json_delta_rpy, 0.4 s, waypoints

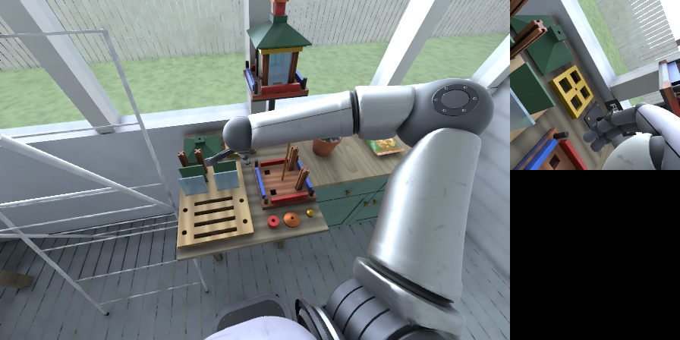R 502 -101 1022, -1 -20 -98, 100 -9 0, 32, tips 13 17 105, 20 61 105, 6 62 105, -8 34 55. Base. Head -15 51. Camera 124 -22 1440, 61 -17 -78, -27 -96 0

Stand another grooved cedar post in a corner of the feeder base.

{"arm": {"position": {"x": 104.6, "y": 114.8, "z": -23.7}, "rotation": {"roll": -3.5, "pitch": 0.4, "yaw": 0.3}, "thumb": {"thumb_x": -0.1, "thumb_y": -0.1, "thumb_z": 0.0}, "index": {"index_x": -0.2, "index_y": -0.1, "index_z": 0.0}, "middle": {"middle_x": -0.1, "middle_y": -0.7, "middle_z": 0.0}, "ring": {"ring_x": 0.0, "ring_y": 0.1, "ring_z": -0.6}}, "base": {"forward": -0.1, "left": 0.1, "turn_left": 0.0}}
